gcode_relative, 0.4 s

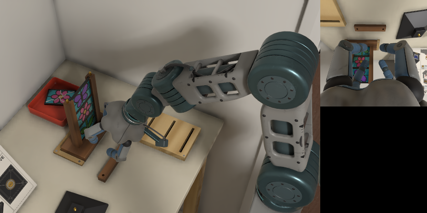R 523 -17 146, 46 14 -88, 38 86 34, 53, tips 0 -36 157, 36 0 157, 0 36 157, -36 0 157. Base. Camera -13 368 1064, 43 -46 -77, -72 -69 1

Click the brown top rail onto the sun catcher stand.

G91 G1 X7.3 Y-7.4 Z-34.2 A-0.7 B2.5 C-0.5 S53.6
